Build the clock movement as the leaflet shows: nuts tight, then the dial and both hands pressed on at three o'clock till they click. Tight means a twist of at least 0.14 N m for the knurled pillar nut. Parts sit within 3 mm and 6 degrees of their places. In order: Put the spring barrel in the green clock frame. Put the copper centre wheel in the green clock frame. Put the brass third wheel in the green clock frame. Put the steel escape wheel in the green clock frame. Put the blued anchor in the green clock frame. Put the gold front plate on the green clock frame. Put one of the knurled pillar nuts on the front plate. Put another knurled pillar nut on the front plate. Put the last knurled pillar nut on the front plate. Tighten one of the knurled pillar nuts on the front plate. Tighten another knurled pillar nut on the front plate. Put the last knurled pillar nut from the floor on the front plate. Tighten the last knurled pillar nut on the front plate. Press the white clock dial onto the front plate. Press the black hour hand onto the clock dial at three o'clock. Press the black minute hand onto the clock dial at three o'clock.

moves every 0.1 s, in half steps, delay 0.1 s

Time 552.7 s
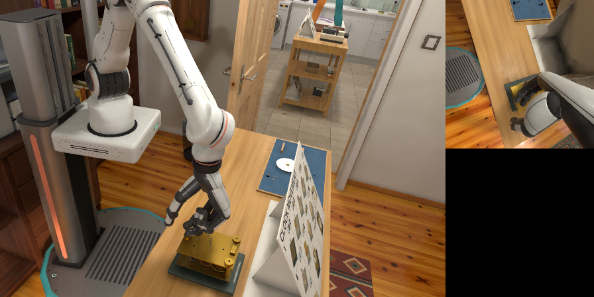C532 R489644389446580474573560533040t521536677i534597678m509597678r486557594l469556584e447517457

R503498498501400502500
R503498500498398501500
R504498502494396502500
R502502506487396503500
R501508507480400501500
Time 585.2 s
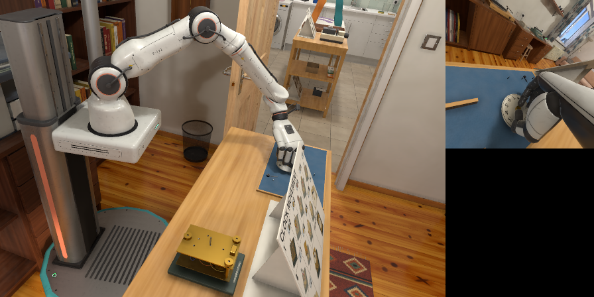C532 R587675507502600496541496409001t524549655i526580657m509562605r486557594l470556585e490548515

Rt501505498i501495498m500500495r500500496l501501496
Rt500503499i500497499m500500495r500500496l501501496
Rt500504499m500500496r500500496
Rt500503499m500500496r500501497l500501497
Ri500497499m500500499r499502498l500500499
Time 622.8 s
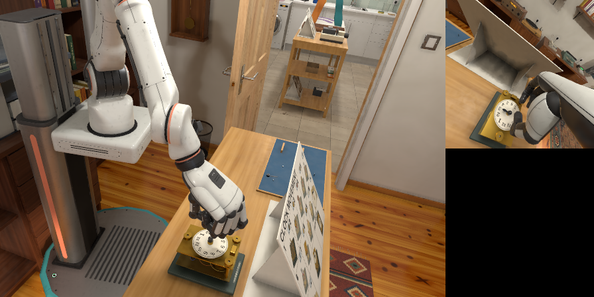C532 R509640385492600502594508466012t524543655i525591657m509562605r486557594l469556584e438513461

R498520501500458484500
R498526501500462484500
R498536501501468489500
R498540501502480493500
R498534501502492496500
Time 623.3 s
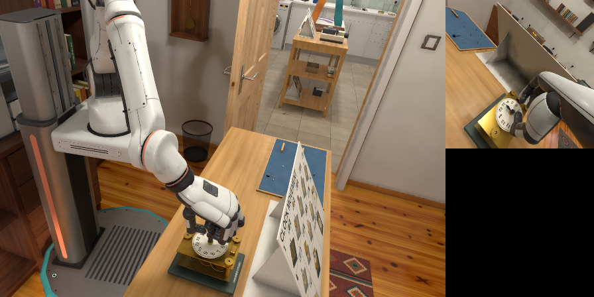C532 R509648384503600499600497500012t524543655i525591657m509562605r486557594l469556584e439518451

R498522504
R500508503
hold
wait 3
R499502506500502500500
R498506507500504497500
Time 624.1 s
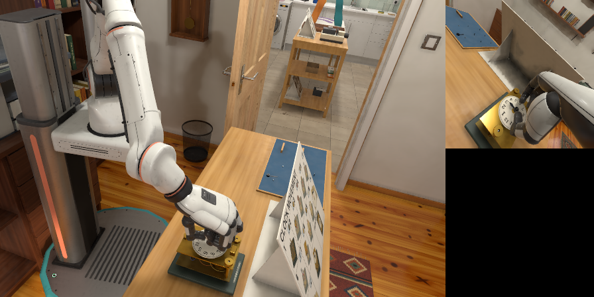C532 R509652384504600500600496502012t524543655i525591657m509562605r486557594l469556584e440521447

R499508506
R498506504
R500502503
R498500501
hold
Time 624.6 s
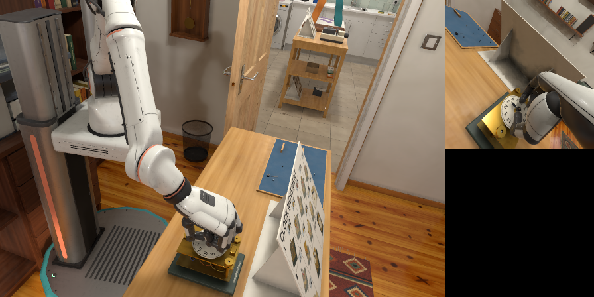C532 R509654385505600500600495500012t524543655i525591657m509562605r486557594l469556584e440521447

hold
Rt500503500i500497500
Rt500505500i500495500
Ri500495500
Rt500503500i501495500
Rt500502500i501495500
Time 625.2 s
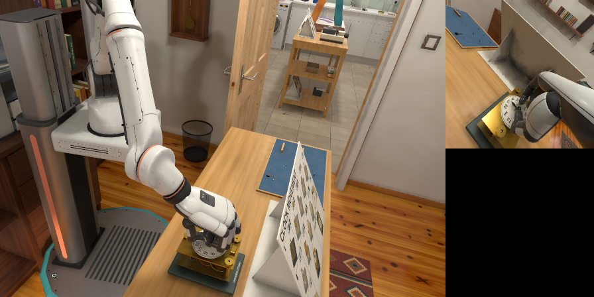C532 R509654385505600500600495500005t524547655i525586657m509562605r486557594l469556584e440521446

Rt500502500i501495500
Rt500503500i500495500
Rt500504500i500495500
Rt500504500i500495500
Rt500500499i500499499
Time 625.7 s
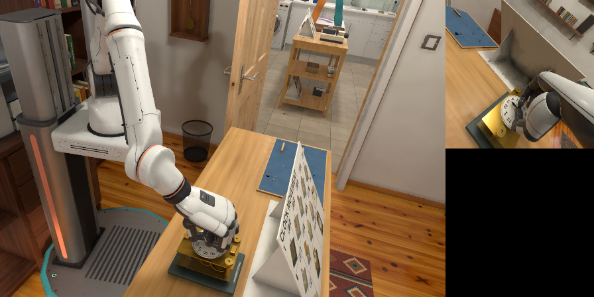C532 R509654385505600500600495500000t524551656i526580658m509562605r486557594l469556584e440521446

Rt501502498i501497498m500500499r500500498l501500499
Rt501504497i501495497m500500496r500500496l501501496
Rt501506497i501494497m500500495r500500496
Rt500503498i500497498m500500495r500500496l501501496
Rt500504499i500497499m500500496r500500496l500501497
Rm500500496r500500496l500501497
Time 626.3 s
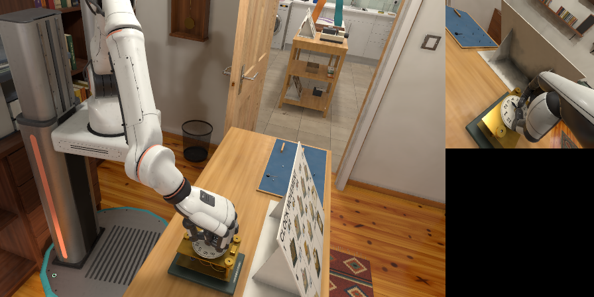C532 R509654385505600500600495500000t524551654i526578656m509562600r486557590l470557580e440521446

Rm500500496r500501497l500501497
Rm500500498l500500499
Rm500500501l500499501
R501498502500500503500i501496498m499500503r499501501
Rl501499502
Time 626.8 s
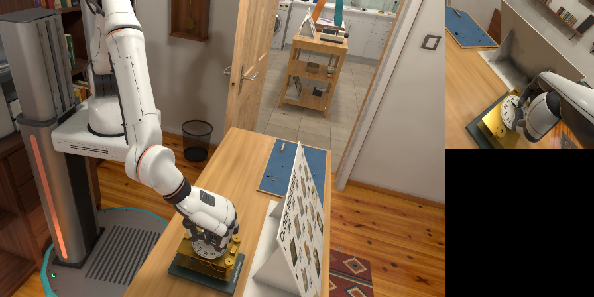C532 R509654385505600500600495500000t524551655i526579657m510562596r486558586l469557578e440521446

Rm500500502r500500502
R498498501l501500501
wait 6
R498500501499504498500
R498500501499508498500
R498504501500506500500
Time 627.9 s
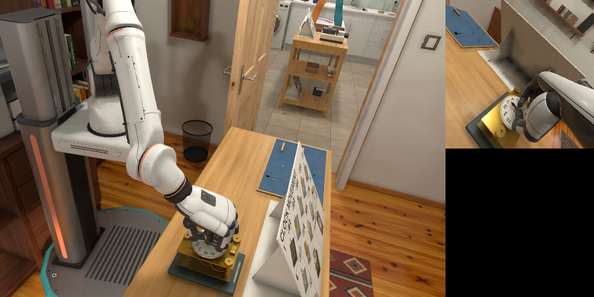C532 R509654385504600500600496499000t524551655i526578657m509562599r486558588l470556579e440521447

R500508503
R500512503t501505498i500495498r499500499
R500514503
R500516503t502506498i501494498m500500499r500501498l500500499
R500520503
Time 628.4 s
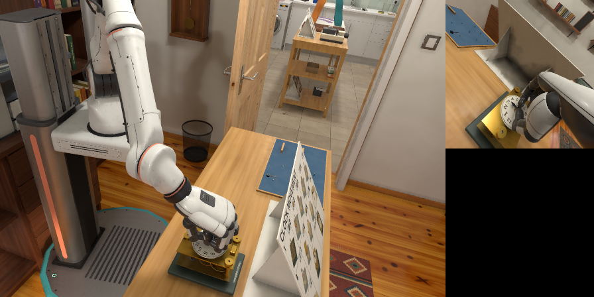C532 R509654385504600500600496496000t524551654i526578656m509562599r486558588l470556579e440521447

R500522503t502508498i501493497m500500498r500501498l500501498
R500524503
R498524504t501509498i501492497m500501497r500500498l501501498
R498526504
hold
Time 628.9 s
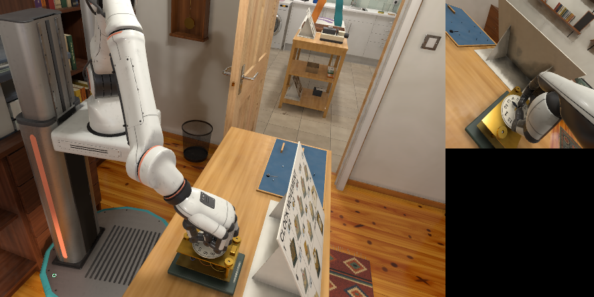C532 R509655385505600500600495496000t524551653i526578655m510563595r486559585l469558577e440521446

R498526504
Rt501510498m500500499r499501499l500500499
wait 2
R498530504
R498532504
R498532504
Rt501506500i501495500m500500501l501500500
Rt500504501i500497501m499499502r500499502l501500502
Rm499499504r500499503l501499503
R498530504
R498522504
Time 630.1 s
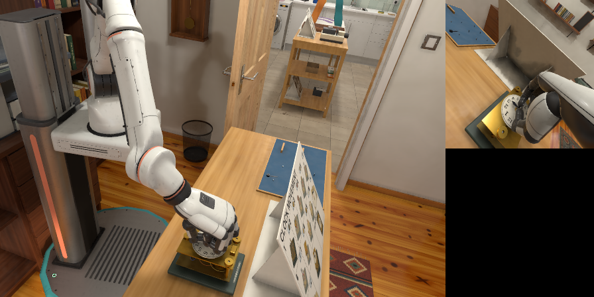C532 R509656385505600500600495496000t524551652i526578654m509562596r486558586l470557578e441521446

R498514504m500500502r500500502l501500501
R498506504
R500500503
Rt501505500i501495499
R500502503i501494497m500501500r500500499
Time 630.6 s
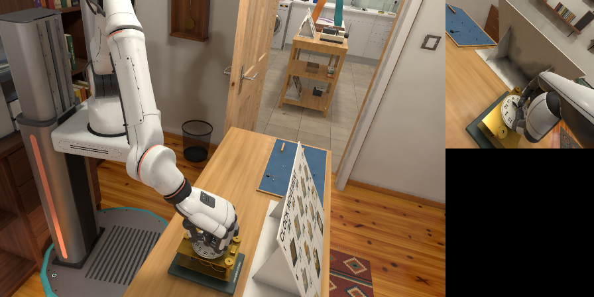C532 R509655385504600500600496496000t524551654i526579657m509561598r486558588l470557579e440521447

Rt501507498i501493497m500501499l500500499
hold
Rt502508497m500500498r500500498l500501498
R498502501i502492496m500500498r500501497
R498500501t502509497m500501496r500501497l501501497
R500498503m500500496r500501496l501501497
R500498503t501507497i501492496m500500496r500501496l500501497
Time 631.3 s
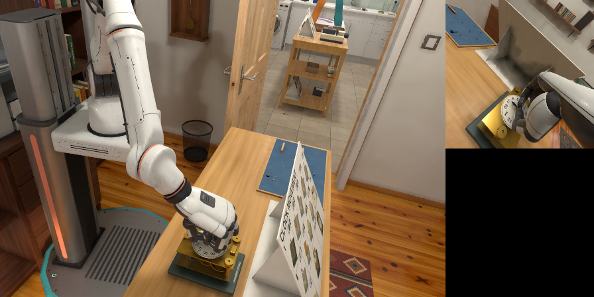C532 R509655385504600500600496496000t524551654i527579657m509563594r486559584l469558576e440521447

Ri500493496m500501496l500501497
Rt501506498i500493497r499501497
Ri501494497r499501498
hold
Rm500500499r500501499
hold
Rt501505498
hold
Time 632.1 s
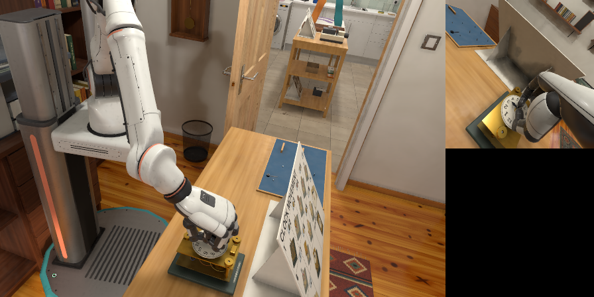C532 R509655385504600500600496496000t524551654i526579657m509564589r486561579l469559573e440521447

hold
R498498501
hold
R500496500
R501494502
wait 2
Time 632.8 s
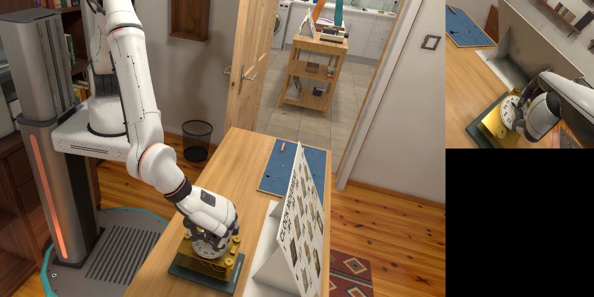C532 R509654385504600500600496496000t524551654i526578656m509564589r486561579l469559573e440520447

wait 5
R500500503
hold
hold
Rt501503499i501498499
Rt501500500i500499500
Rt500499500i500501500
Rt500498500i499502500
Rt500497500i500503500
Rt500497500i499503500
Rt501491500i499510500m500499506r500498505l500499502
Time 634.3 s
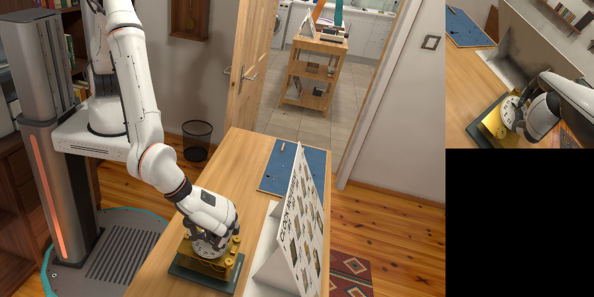C532 R509654385504600500600496496001t524549654i526580656m509564589r486561579l469559573e440520447

Rt501493500m500499508l501497508
Rt500496500i499507500m500499508r500497510l500499506
Rm500500509l501499503
Rt500501500i500501500m500500508r500500505l501500502
Rm500498505r500500503l501500502
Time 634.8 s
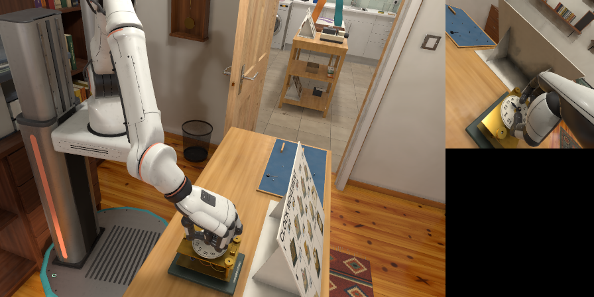C532 R509654385504600500600496496013t524542654i525590656m509562598r486557589l469557579e440520447

R498488501m500500503r500500503l500500502
R498472501m500500502l500500502
R504458512500504503500r500500502l500500502
R514456527499514506500l500500502
R524460543502522509500l501500502
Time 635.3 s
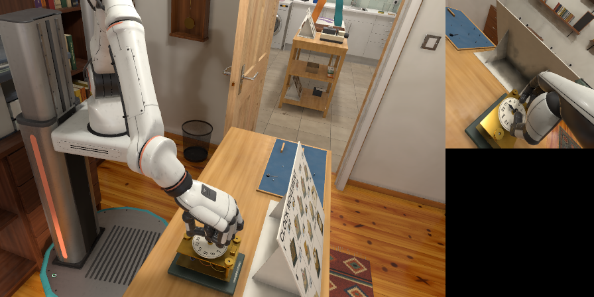C532 R510649386503600500600497495012t524542654i525590656m509562605r486557593l469557582e439518451

R529468556502528512500
R531478558503530513500l501499501
R529484556502528512500
R526490548502526509500l500499501
R524490543503524507500
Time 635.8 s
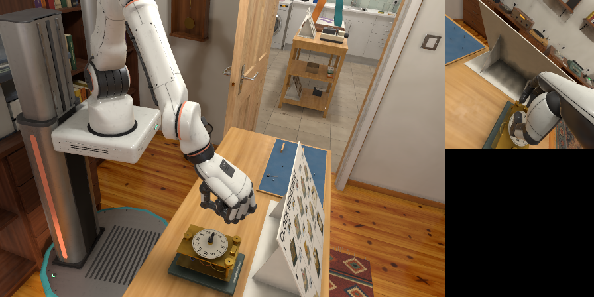C532 R517642399493600502595507470012t524542654i525591657m509562605r486557594l470556584e438511466

R521492539503520507500
R520494538502520506500
R519496536502520506500
R519494536502520506500
R519496536504520505500
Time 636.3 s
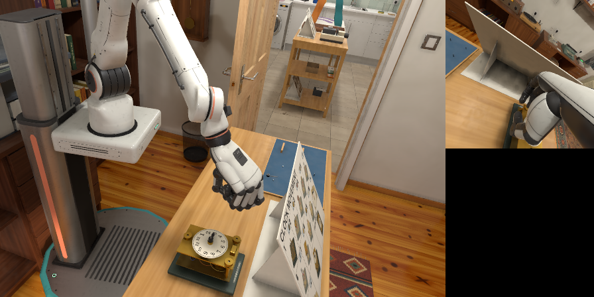C532 R522641410488599507586514451012t524542654i525591657m509562605r486557594l470555585e439509472

R518498539502520503500
R520498541502522503500
R522498544504524505500
R525498547504526505500
R527500553502530503500
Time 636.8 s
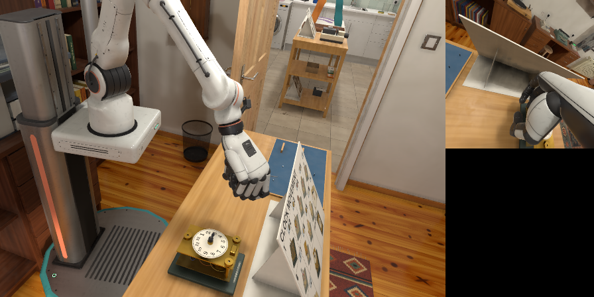C532 R528640421486598513573519435012t524542654i525591657m509562605r486557594l470555585e441509477

R530500560502534503500
R531502567503536500500
R533506573502540499500
R536508581500544500500
R541510587497546500500
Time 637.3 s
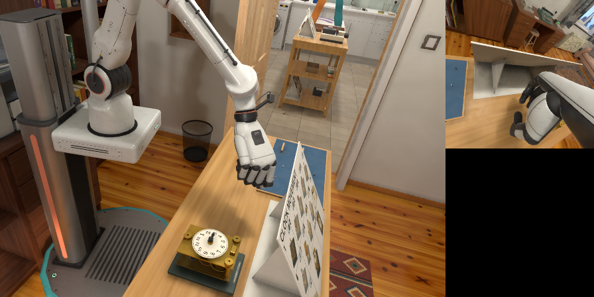C532 R537641438490598519547521414012t524542654i525591657m509562605r486557594l470555585e446510482

R541514587494546499500
R540518588493546498500
R538520590492546499500
R538524590490546500500
R540530588488546502500
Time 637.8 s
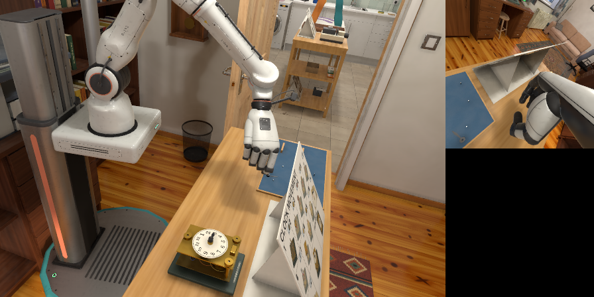C532 R549645462499599514505514401012t524542654i525591657m509562605r486557594l470555585e460515491

R539538584487544503500
R536546581487540503500
R532554572490536503500
R527564560491530505500
R519566543495522504500
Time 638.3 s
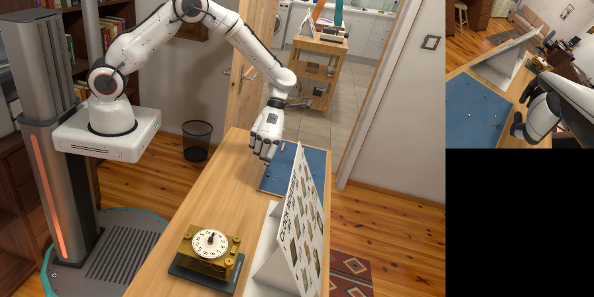C532 R560655483501600500465500406012t524542654i525591657m509562605r486557594l470555585e482534504

R510560522498514501500
R503538507
R500516500
hold
R498498497
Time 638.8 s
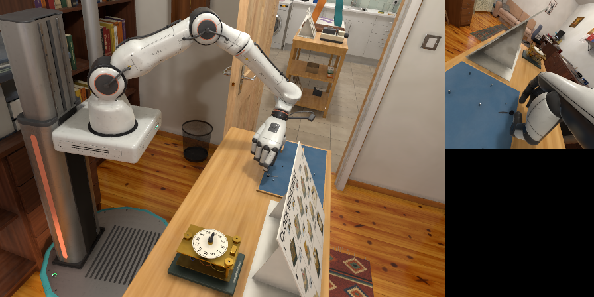C532 R564668490498600496454495411012t524542654i525591657m509562605r486557594l470555585e492547508

hold
hold
hold
hold
R496498495
hold
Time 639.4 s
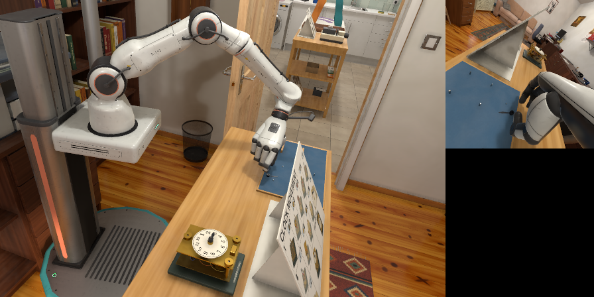C532 R563668490499600496454496411012t524542654i525591657m509562605r486557594l470555585e491547508

R498498497
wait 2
R499512498498502501500
R500526500
R500534500
R499532498
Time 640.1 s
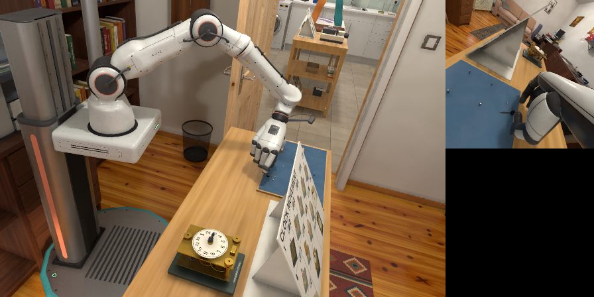C532 R563671489498600496453495412012t524542654i525591657m509562605r486557594l470555585e493550508

R498528497
R499520498
R497512500
hold
hold
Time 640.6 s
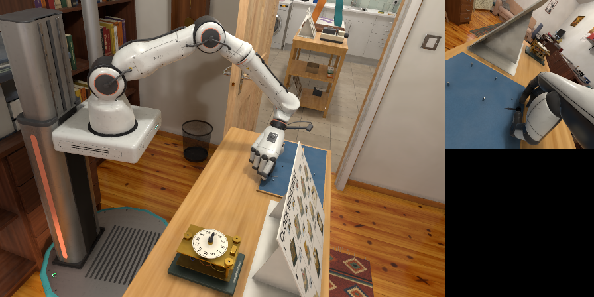C532 R564678489498600496453495412012t524542654i525591657m509562605r486557594l470555585e495554509

R499500498
hold
R499500498501500502500
hold
Rt500500501
hold
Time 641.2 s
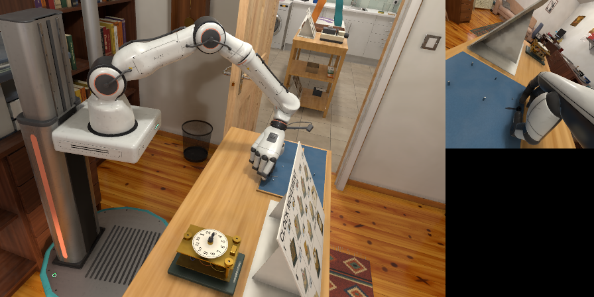C532 R564678489497600496453495412012t524543654i525590656m509562605r486557594l470555585e495554508

hold
Rt500504500i500495500
hold
Rt500504500i500495500
Rt500503500i500495500
hold
Rt500502500i500495500
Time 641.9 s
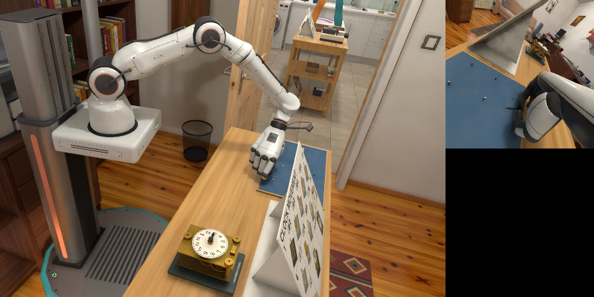C532 R564678489497600496453495412004t524548654i525584656m509562605r486557594l470555585e495554508

Rt500503500i500495500
Rt500503500
Rt500504500i500495500
Rt500500499i500499500
Rt501502498i501497498m500500498r500500498l501500498
Rt501504497i501496497m500499495r500500496l501501496
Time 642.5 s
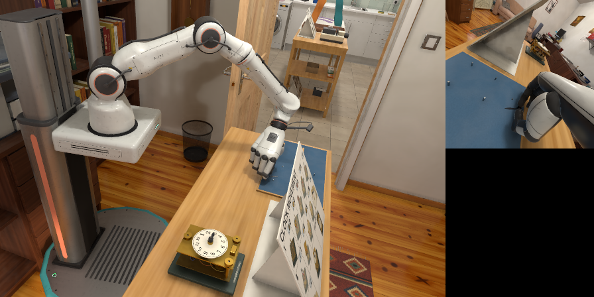C532 R564678489497600496453495412000t524550654i526579657m509562605r486557594l470555585e495554508

Rt501505498r500500496
Ri501495498m500500495r500500496l501501496
Rt501505499m500500495r500500496l501501497
Rr500500496l501501497
Rm500500496r500501496l500501497
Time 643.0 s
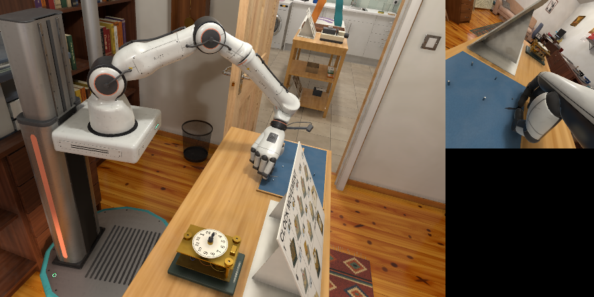C532 R564678489497600496453495412000t525551654i527578656m509561597r486557587l470557579e495554508

R499494498m500500496r500501496l500501497
R499488498
R499484498t500505498i500495498m500501496r499501496l500501497
R497484500
R497484500
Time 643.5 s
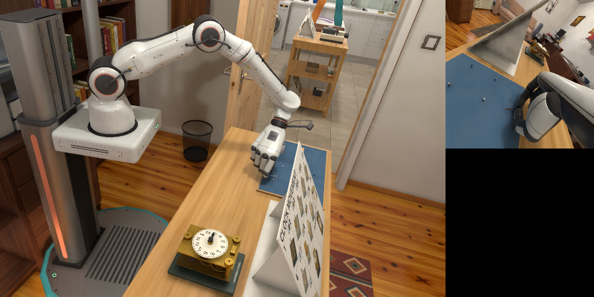C532 R564676489497600496454495412000t524551654i526578656m509562592r486559582l469559574e495553508

R499484498t501506498i501495498m500502498r500502498l500501498
R499486498
R499492498
hold
hold
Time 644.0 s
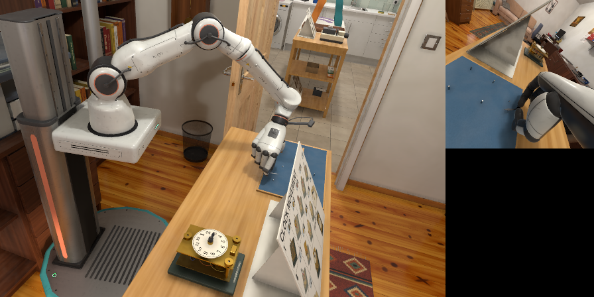C532 R564673489497600496453495412000t524551655i526578656m509564589r486560580l469560572e494551508

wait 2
R498478497
R495454494502496499500
R492428483503488498500
R486414473504482499500
R479410461507472497500
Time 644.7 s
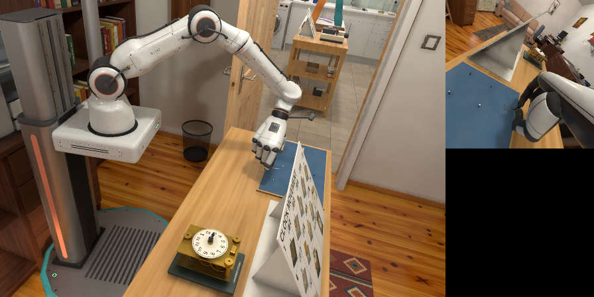C532 R563665488498600497457497410000t524551655i526578656m509564589r486560580l469560572e490544507

R473420450510466497500
R471430441510460497500
R470440440510456500500
R469450438510456500500
R470456437510456500500
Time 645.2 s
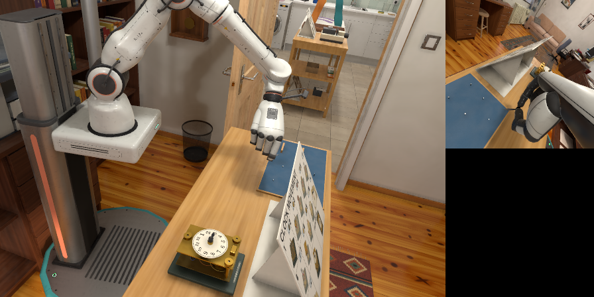C532 R556644475500600507491507401000t524551655i526578656m509564589r486560580l469560572e469521497

R470462437508454501500
R470466437508454501500
R469470435507456502500
R470474437507456502500
R471478441504456502500
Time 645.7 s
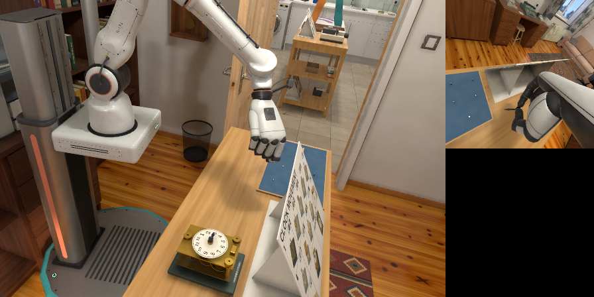C532 R548635458493599516534517408000t524551655i526578656m509564589r486560580l469560572e450510489

R471480441504458502500
R472484446504460502500
R474486449501462502500
R475488453500464500500
R476490457500466500500
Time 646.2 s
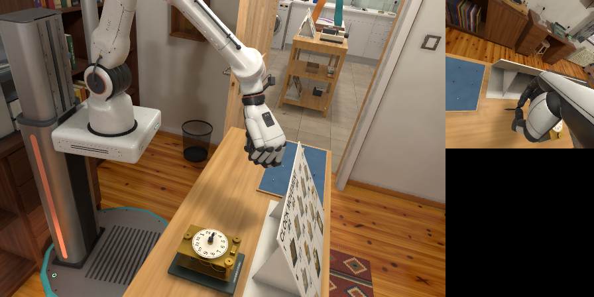C532 R540630443485598515568522430000t524551655i526578656m509564589r486560580l469560572e441508484

R476492457500466500500
R478494459500468500500
R479494461499470498500
R479496461499470498500
R478496459499468498500
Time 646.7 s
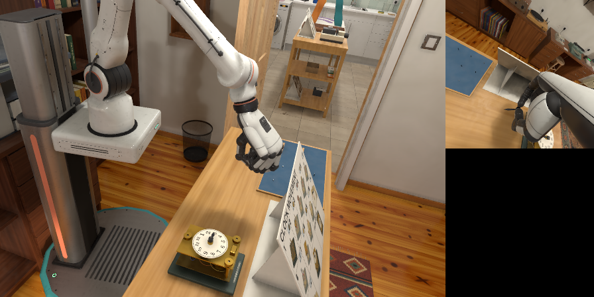C532 R534628431481598510586522455000t524551655i526578656m509564589r486560580l469560572e438507481

R476498460500468497500
R476498460499468496500
R475500459499466496500
R473500457501466494500
R474502454501464494500
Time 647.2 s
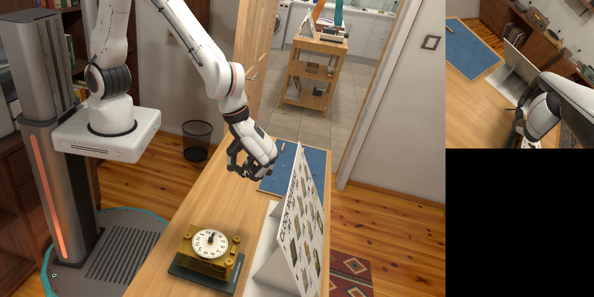C532 R528628420482598503597519483000t524551655i526578656m509564589r486560580l469560572e438508476

R471504451499462493500
R469506448501460492500
R466508445503458490500
R467512442503456490500
R465518441504454492500
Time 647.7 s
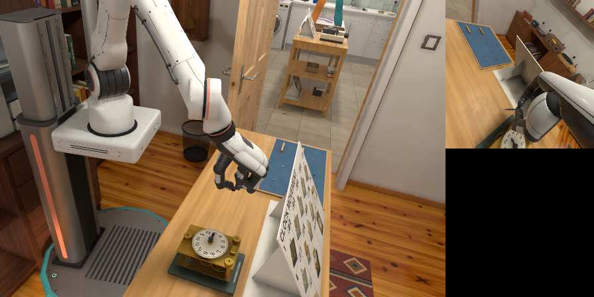C532 R521629406490599497597511520000t524551655i526578656m509564589r486560580l469560572e440512465

R465522441505454491500
R465530441508454491500
R465538443507456492500
R473552453506464495500
R481560467505474496500
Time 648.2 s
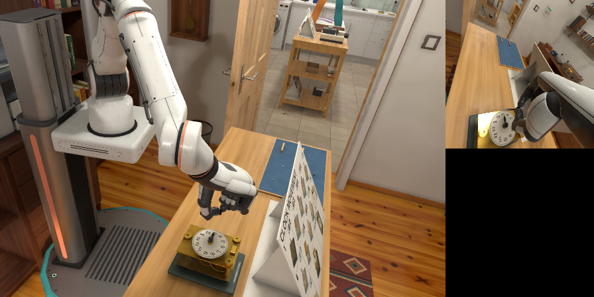C532 R513636390501600500580499560000t524551655i526578656m509564589r486560580l469560572e444524445

R488550484503486500500
R495532497
R500512503
R500502503
hold
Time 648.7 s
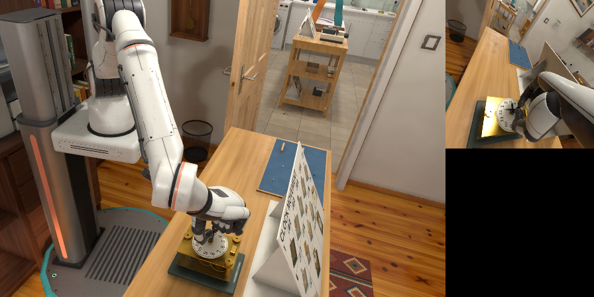C532 R510647385503600503572496570000t524551655i526578656m509564589r486560580l469560572e447533435

hold
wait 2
R498498504
R499498506
R499498506
hold
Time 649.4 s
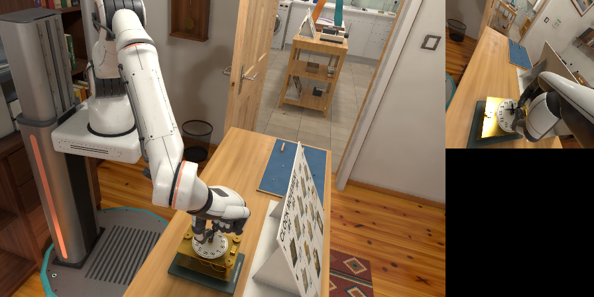C532 R510647385502600503572497569000t524551655i526578656m509564589r486560580l469560572e447533435

hold
R498502504500502500500
R498506504
R498508501500502497500
R498508501
R497508502500500500500
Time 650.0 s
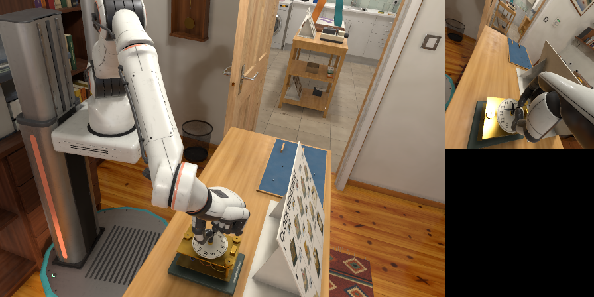C532 R510649386503600503573496569000t524551655i526578656m509564589r486560580l469560572e447533435

R500508503
R500506503
R498506501
hold
hold
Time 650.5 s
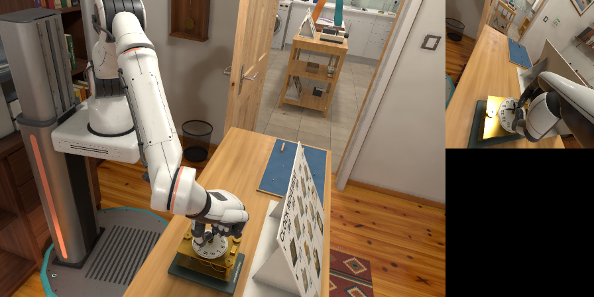C532 R510650386503600503573496568000t524551654i526578656m509564589r486560580l469560572e447534435

hold
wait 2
R497502502
R497500502
R498498501
hold
